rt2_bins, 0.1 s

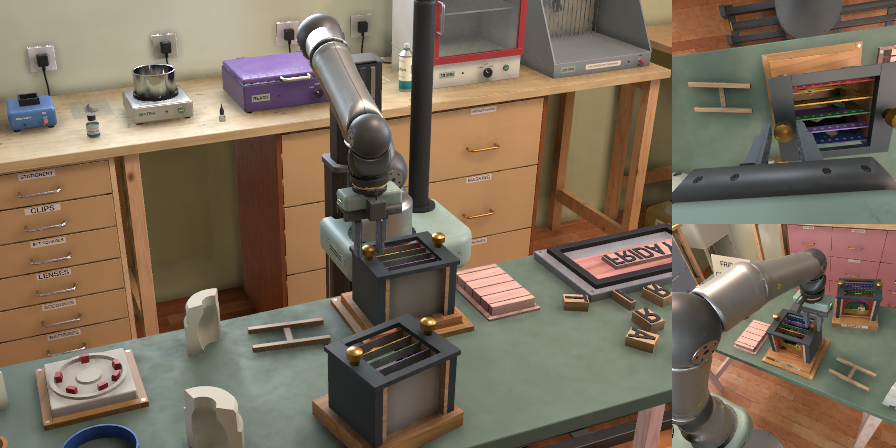R 435 -206 173, 0 0 -100, 3 100 0, 32. Base. Camera 1774 -791 934, -84 33 -44, 37 93 -1

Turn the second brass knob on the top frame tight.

0 128 128 128 128 128 169 180 128 128 128
